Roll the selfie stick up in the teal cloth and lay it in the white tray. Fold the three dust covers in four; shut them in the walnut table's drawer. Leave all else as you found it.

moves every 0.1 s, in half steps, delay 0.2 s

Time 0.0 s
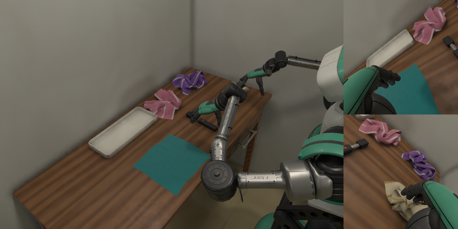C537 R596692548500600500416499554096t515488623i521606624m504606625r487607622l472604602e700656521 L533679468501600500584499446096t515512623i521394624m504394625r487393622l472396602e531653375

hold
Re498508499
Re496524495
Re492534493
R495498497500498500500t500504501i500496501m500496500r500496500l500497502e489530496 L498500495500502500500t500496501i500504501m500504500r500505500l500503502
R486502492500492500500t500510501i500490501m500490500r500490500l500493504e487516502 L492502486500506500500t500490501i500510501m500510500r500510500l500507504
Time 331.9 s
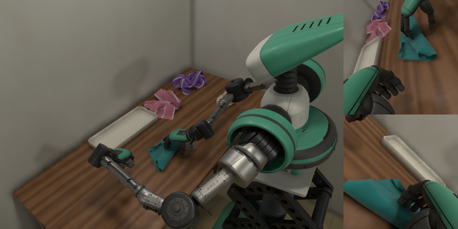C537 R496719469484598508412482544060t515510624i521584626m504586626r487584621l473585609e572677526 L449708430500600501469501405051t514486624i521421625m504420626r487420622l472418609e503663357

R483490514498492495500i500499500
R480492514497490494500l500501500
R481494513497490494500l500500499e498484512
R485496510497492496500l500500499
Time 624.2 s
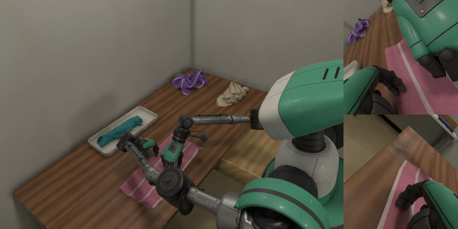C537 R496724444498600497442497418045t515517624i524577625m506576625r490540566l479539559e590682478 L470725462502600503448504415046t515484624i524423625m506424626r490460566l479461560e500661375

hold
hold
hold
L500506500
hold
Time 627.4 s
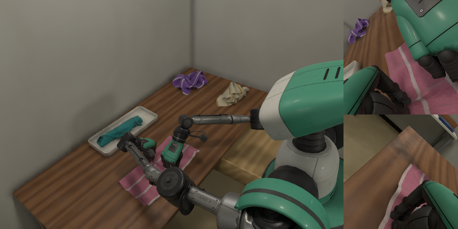C537 R496724444498600498442497418000t514537625i524548625m506548626r490540566l479539559e590682478 L470725462502600503448504415000t514466625i522453625m507452626r490460563l479461557e500661376

Rt503523491i496490496m498490494r500500497l500500498 Lr500500497l500500498
Rt504530485i495486493m498486491l501500497 Ll500500498
Rt504529486r500500497 Lr500499497l500500498
Rr500500497l501501497 Ll500499498
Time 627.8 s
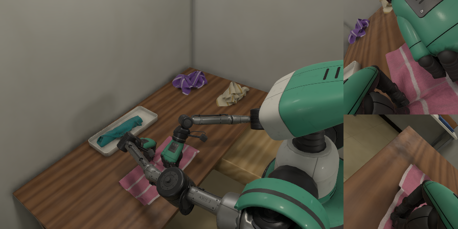C537 R496724444498600497442497418000t515541625i523547625m508547625r490540564l479539558e590682478 L470726462502600503448504415000t513465625i520452625m507452626r490460560l479460554e500661376

hold
Rr500500497l500500498 Lr499499498l500499499
R501508498r500500497l500500498 L498508499l500499499
Rl500500498 L500508500r500499499
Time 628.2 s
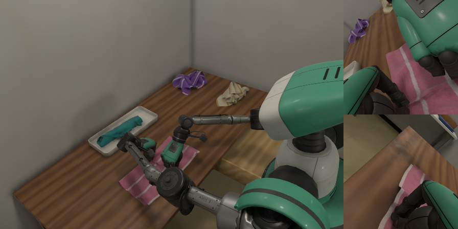C537 R496724444498600497442497418000t515542624i522547625m506546625r491540560l479540555e590682478 L470726462502600503448504415000t513465625i520452625m507452626r490459557l479459552e500661376

R498508499r499501498l500501498 Lr500498499
R498508499
Rl500501499
Rr500501499l500501499 L500508500
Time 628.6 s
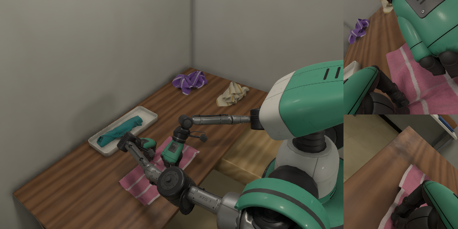C537 R496724444498600497442497418000t515542624i522547625m506546625r490541557l478541552e590682478 L470726462502600503448504415000t513465625i520452625m507452626r490457556l478458551e500661376

hold
R499508497r500502499l500501499
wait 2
L502506501
hold
L500508500
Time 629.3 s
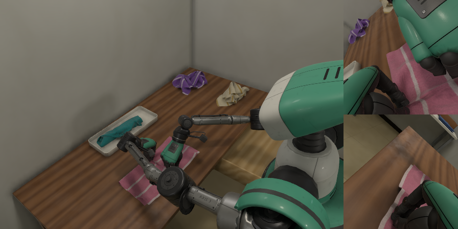C537 R496724444498600497442497418000t514542624i522547625m506546625r490543556l478542551e590682478 L470726462502600503448504415000t513465625i520452625m507452626r490457556l478458551e500661376

hold
hold
hold
hold
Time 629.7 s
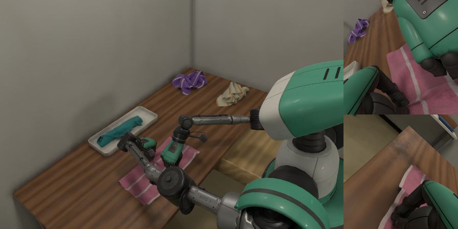C537 R496724444498600497442497418000t514542624i522547625m506546625r490543556l478542551e590682478 L470726462502600503448504415000t513465625i520452625m507452626r490457556l478458551e500661376

hold
R500502500 L500500500
R500496500 L500494500
R500484500 L499484497
R501474498 L499472497
R501468498 L499468497
R502468501 L499468497
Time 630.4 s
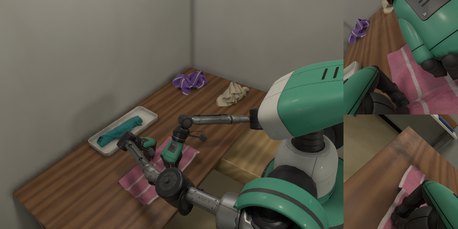C537 R496723444499600497442497418000t515542624i522547625m506546625r490543556l478542551e590682478 L470724462502600503448504415000t513465625i520453625m507452626r490457556l478458551e499661375

R501470503 L499470497
R499472502t501509497i500498499m500500498r500500502l501499502 L501470498
R500476500r500499503l501499503 L499472497
R500480500t502512495i499496498m500498497r500499503l501499503 L501476498
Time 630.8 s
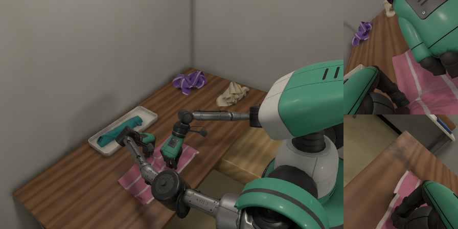C537 R496716444498600497442497418000t515542624i522547625m506546625r490543556l478542551e589680479 L470717462502600503448504415000t513465625i520453625m507452626r490457556l478458551e497659372

R502486501t502515494i498494497m499495497r500501498l500501499 L501486498
R502492501t502510496i499496498m499496498r500501497l500500498 L500494500
Rt501501499i501500500m499500500l500501498
hold
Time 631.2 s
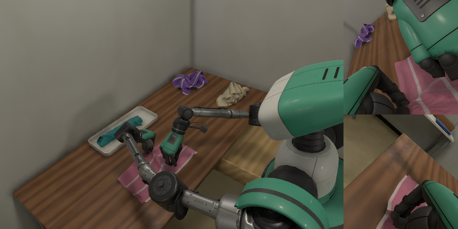C537 R496711444498600497442497418000t515543624i523549625m506549624r490543558l478542553e589679480 L470712461502600503448504415000t513465625i520453625m507452626r490457556l478458551e495658370

Rt500501499r500499502l500500501
Rt500502499r500499503l501499502
Rr500499502
R497502498500502500500t500495501i500505501m500507502r500500502 L500502500
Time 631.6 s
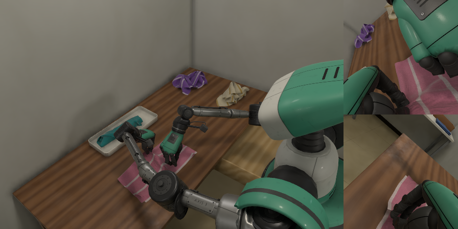C537 R496711444498600497442497418000t515542623i525550625m505550625r490542557l478542552e589679480 L469712462502600503448504415000t513465625i520453625m507452626r490457556l478458551e495658370

R492506498503502499500t500482502i502518502m501518502r500500504l500500502 L500506500
R490510497503502499500t500474501i501523501m500522501r500499504l501498506 L498510499
R486512497504502497500i499521500m500521500 L498512499
R484514496504502497500i498513498m500513499r499500502l500499504 L498514499
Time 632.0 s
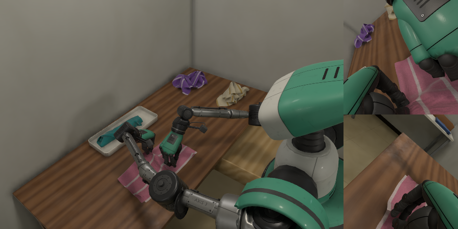C537 R495712444499600498442497419005t515536624i525556626m506557626r490542560l479541554e588679480 L469713462502600503448504415000t513465625i520453625m507452626r490457556l478458551e495658371

R484512496504504497500m501506499r500500502 L498514499499500502500
R486510497t500499500i499502499r500500502 L498512499
R488508498503502499500r500500502 L499508497
R494506499
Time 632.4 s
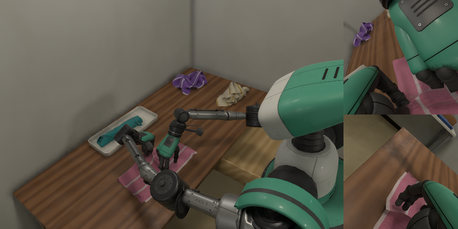C537 R492715443501600500440501420047t515516624i524577625m506578626r490541564l479539559e585679478 L469716461502600503448503415000t513465625i520453625m507452626r490457556l478458551e496659372

R497504498r500500501 L498502499
hold
hold
hold
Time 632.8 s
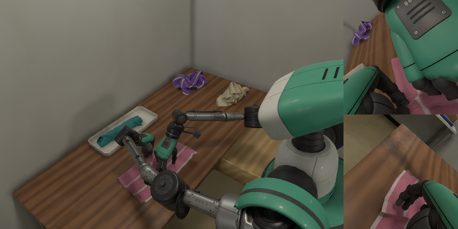C537 R490716443501600501439502421047t515516624i524578625m507578625r490541566l479539560e583679477 L469717461502600502448503415000t513465625i520453625m507452626r490457556l478458551e496659372

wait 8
R500502500
R500508500
R500514500
R503516499
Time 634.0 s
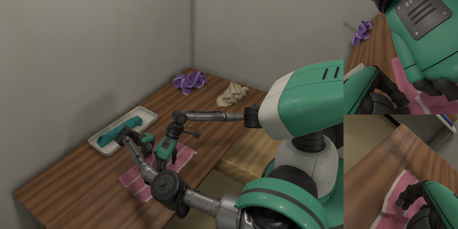C537 R490717443501600501439502421047t515516624i524578625m507578625r490541566l479539560e583679477 L469717461502600502448503415000t513465625i520453625m507452626r490457556l478458551e497659372

R503518499
R500518500
R498516499
R500512500
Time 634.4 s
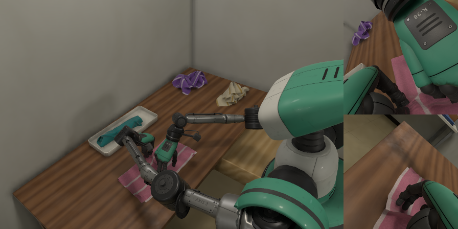C537 R490721443501600501439502421047t515516624i524578625m507578625r490541566l479539560e584680476 L469717461502600502448503415000t513465625i520453625m507452626r490457556l478458551e497659372

hold
R502502501
hold
hold
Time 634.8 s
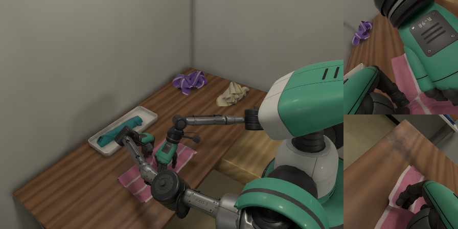C537 R490723443501600501439502421047t515516624i524578625m507578625r490541566l479539560e584681476 L469717461502600502448503415000t513465625i520453625m507452626r490457556l478458551e497659372

hold
R500502500
R500504500
R501506498
R501506498
R501506498
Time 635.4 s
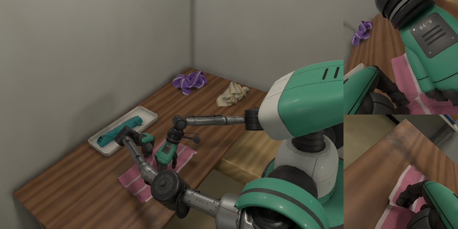C537 R490724443501600501439502421047t515516624i524578625m507578625r490541566l479539560e584681475 L469717461502600502448503415000t513465625i520453625m507452626r490457556l478458551e497659372

hold
R502508501
hold
R502506501m500502501
Ri501501501
hold
Ri501502501
hold
Rm499502500
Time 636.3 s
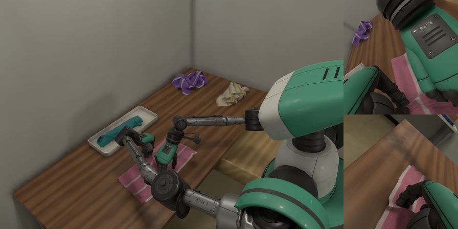C537 R490724443500600501439501421047t515516624i524577626m506578625r490541566l479539560e584681475 L469717461502600502448503415000t513465625i520453625m507452626r490457556l478458551e497659372

hold
R501508498501500498500
R501508498498500499500
R502506501
R502506501500500500500i500503500m501500501
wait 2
